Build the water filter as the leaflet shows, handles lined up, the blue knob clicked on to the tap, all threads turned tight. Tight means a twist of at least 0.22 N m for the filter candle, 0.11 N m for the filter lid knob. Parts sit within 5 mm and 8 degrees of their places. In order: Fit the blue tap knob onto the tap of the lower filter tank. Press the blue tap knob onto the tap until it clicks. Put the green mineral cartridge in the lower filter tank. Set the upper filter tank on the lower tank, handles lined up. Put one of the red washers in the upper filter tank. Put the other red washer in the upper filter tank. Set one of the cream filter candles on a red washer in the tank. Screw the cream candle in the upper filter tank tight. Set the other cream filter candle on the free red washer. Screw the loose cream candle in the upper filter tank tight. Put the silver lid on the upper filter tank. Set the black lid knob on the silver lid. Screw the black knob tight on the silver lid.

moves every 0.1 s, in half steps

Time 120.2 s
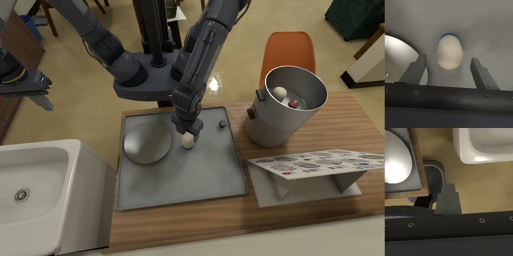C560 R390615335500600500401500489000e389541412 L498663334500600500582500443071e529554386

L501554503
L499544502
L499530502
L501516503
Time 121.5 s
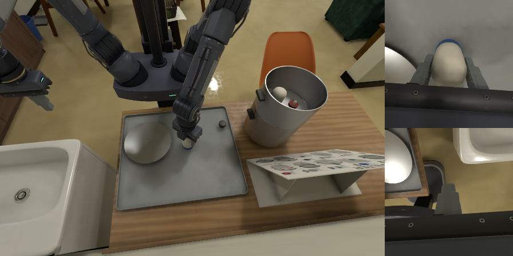C560 R390615335500600500401500489000e388541412 L498674334501600500582500443049e527558380

L501498503499500502504
hold
hold
hold
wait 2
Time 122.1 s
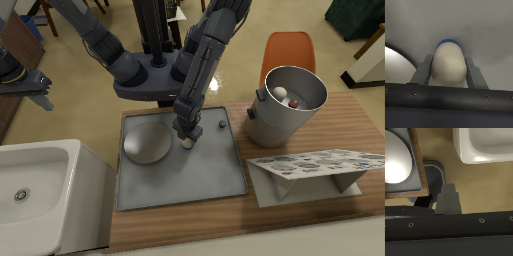C560 R390615335500600500401500489000e388541412 L498674335500600500582500443049e527558380

L500472500500486500500
L502440501500468500500
L504404501498448499500
L507386505500434500500
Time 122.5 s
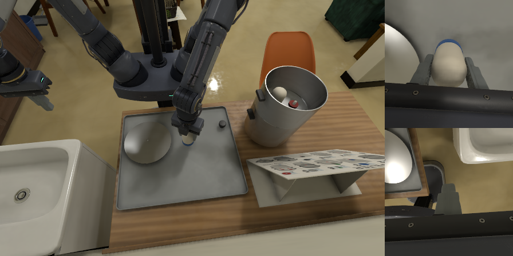C560 R390615335500600500401500489000e388541412 L499660335500600499594500467049e527553387

L515368506500420500500
L522370509500416500500
L534372511500412500500
L546376513500408500500
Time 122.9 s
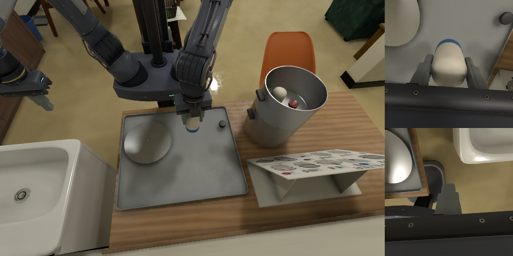C560 R390615335500600500401500489000e389541412 L504633336500600499596500528049e529545403

L557386518500408500500
L567392520500406500500
L581406523500406500500
L593416525500404500500
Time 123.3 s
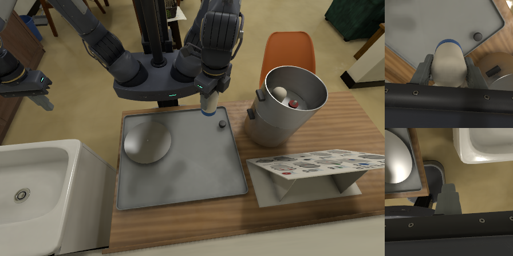C560 R390615335500600500401500489000e389541412 L519612340500600499558501582049e532542416

L606428530500406500500
L614438531501408498500
L620452533501414498500
L623462532500416500500
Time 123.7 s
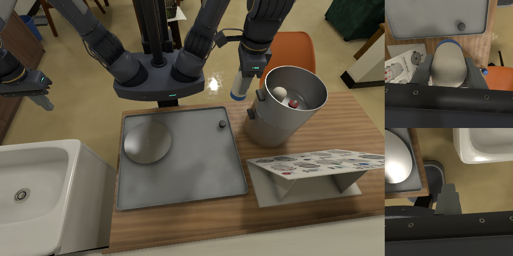C560 R390615335500600500401500489000e389541412 L543600346500600500496500600049e536542424

L628472534500418500500
L630478535500422500500
L629482537500424500500
L629484537501422498500
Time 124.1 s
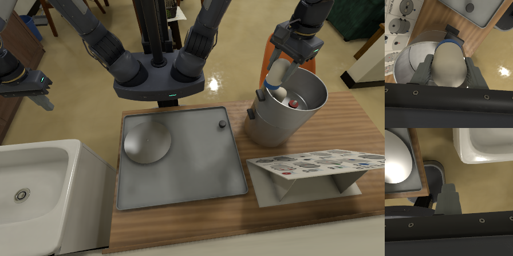C560 R390615335500600500401500489000e389541412 L571596354499600500442500581049e538543425

L628488534501418498500
L625494533500418500500
L618502533500418500500
L603512529501424498500
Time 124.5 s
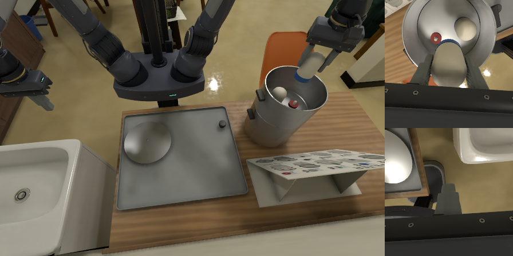C560 R390615335500600500401500489000e389541412 L596595360499600500406499534049e541545416

L569522520501440498500
L538528512499456497500
L515520506498476499500
hold
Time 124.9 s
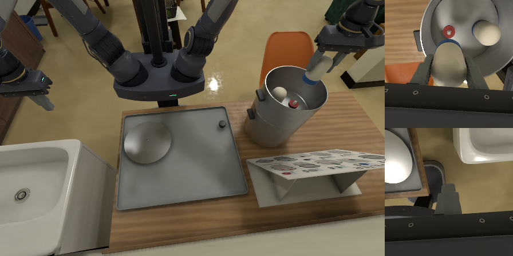C560 R390615335500600500401500489000e389541412 L604600362500600500400500507049e543547411

hold
hold
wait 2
L495498502
hold
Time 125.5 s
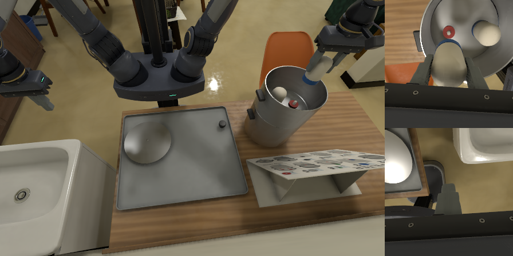C560 R390615335500600500401500489000e389541412 L604600362500600500400500507049e543547411

L497496501
hold
hold
L498506499501494498500
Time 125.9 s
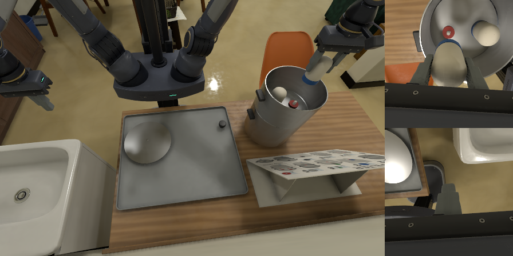C560 R390615335500600500401500489000e389541412 L604600362500600500400500507049e543547411

L497512497501486498500
L498518493502480501500
L499520491502478501500
L500528489500478500500
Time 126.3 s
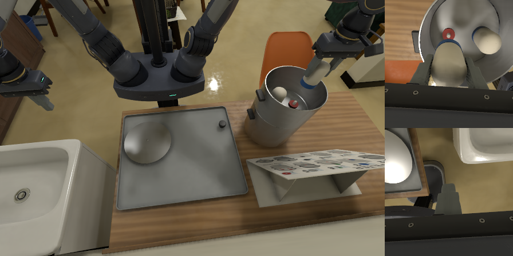C560 R390615335500600500401500489000e389541412 L604604360500600501400500495049e543548409

L499536491501480498500
L500554496500486500500
L499566497500492500500
L499562502
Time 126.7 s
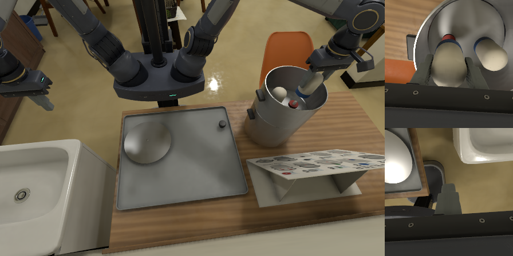C560 R390615335500600500401500489000e389541412 L604613358500600501401500485049e543549407

L497550501
L499536502
L499528502
L499522502
